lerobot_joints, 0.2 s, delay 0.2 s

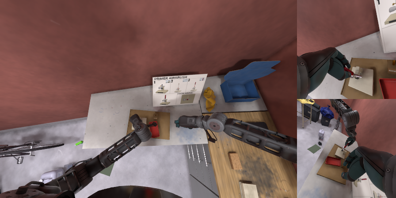R joints 75 70 -117 122 91 -27 -45, 330 -192 272, 0 1 -100, 12 99 1, 21, tips 15 29 124, 23 65 125, 6 65 125, -10 40 66. L joints -6 14 -48 105 -32 -92 91, 345 96 165, 0 0 -100, -74 -67 0, 11, tips 15 -34 125, 24 -59 126, 6 -61 125, -10 -43 56. Torso joints 732. Base. Head 6 69. Camera 216 6 971, 36 4 -93, 11 -99 0
{"right_j1.pos": 74.8, "right_j2.pos": 70.3, "right_j3.pos": -116.6, "right_j4.pos": 122.1, "right_j5.pos": 90.7, "right_j6.pos": -27.4, "right_j7.pos": -44.9, "right_grip.pos": 22, "right_thumb_x.pos": 15.0, "right_thumb_y.pos": 28.7, "right_thumb_z.pos": 124.1, "right_index_x.pos": 23.5, "right_index_y.pos": 64.8, "right_index_z.pos": 124.8, "right_middle_x.pos": 6.1, "right_middle_y.pos": 64.9, "right_middle_z.pos": 125.2, "right_ring_x.pos": -10.4, "right_ring_y.pos": 40.5, "right_ring_z.pos": 65.9, "left_j1.pos": -5.6, "left_j2.pos": 14.2, "left_j3.pos": -48.5, "left_j4.pos": 105.4, "left_j5.pos": -31.6, "left_j6.pos": -92.0, "left_j7.pos": 90.9, "left_grip.pos": 12, "left_thumb_x.pos": 14.9, "left_thumb_y.pos": -33.7, "left_thumb_z.pos": 124.8, "left_index_x.pos": 24.3, "left_index_y.pos": -59.3, "left_index_z.pos": 125.7, "left_middle_x.pos": 5.7, "left_middle_y.pos": -60.8, "left_middle_z.pos": 125.4, "left_ring_x.pos": -9.9, "left_ring_y.pos": -43.2, "left_ring_z.pos": 55.5, "t1.pos": 732.4, "forward.pos": 0.0, "left.pos": 0.0, "turn_left.pos": 0.0, "pan.pos": 6.1, "tilt.pos": 68.7}

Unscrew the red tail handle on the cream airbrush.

{"right_j1.pos": 74.9, "right_j2.pos": 70.3, "right_j3.pos": -116.6, "right_j4.pos": 122.1, "right_j5.pos": 90.7, "right_j6.pos": -27.6, "right_j7.pos": -44.8, "right_grip.pos": 22, "right_thumb_x.pos": 14.6, "right_thumb_y.pos": 28.4, "right_thumb_z.pos": 123.9, "right_index_x.pos": 23.5, "right_index_y.pos": 64.9, "right_index_z.pos": 124.8, "right_middle_x.pos": 6.1, "right_middle_y.pos": 65.1, "right_middle_z.pos": 125.2, "right_ring_x.pos": -10.4, "right_ring_y.pos": 40.5, "right_ring_z.pos": 66.0, "left_j1.pos": 1.9, "left_j2.pos": 38.8, "left_j3.pos": -57.5, "left_j4.pos": 114.8, "left_j5.pos": -8.9, "left_j6.pos": -58.3, "left_j7.pos": 57.3, "left_grip.pos": 24, "left_thumb_x.pos": 14.9, "left_thumb_y.pos": -26.9, "left_thumb_z.pos": 124.8, "left_index_x.pos": 23.4, "left_index_y.pos": -65.7, "left_index_z.pos": 125.8, "left_middle_x.pos": 6.7, "left_middle_y.pos": -65.8, "left_middle_z.pos": 125.4, "left_ring_x.pos": -9.8, "left_ring_y.pos": -40.6, "left_ring_z.pos": 64.6, "t1.pos": 731.7, "forward.pos": 0.0, "left.pos": 0.2, "turn_left.pos": 0.0, "pan.pos": 6.1, "tilt.pos": 68.7}
